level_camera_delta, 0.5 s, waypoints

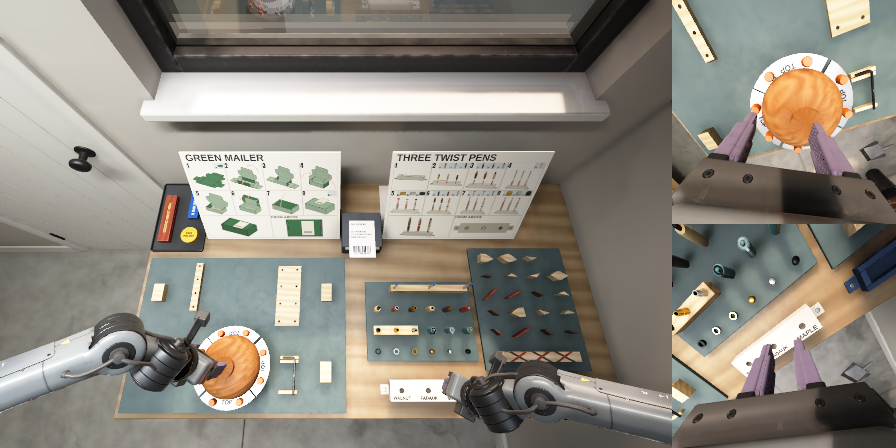R 280 831 -95, 0 100 0, 89 0 -46, 27. L -302 796 -30, 0 100 -1, 86 0 -51, 70. Base. Head 0 69. Camera 1812, 0 93 36, 100 0 0

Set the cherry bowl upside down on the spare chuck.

R500500500 L413489558501501500500 B500500500
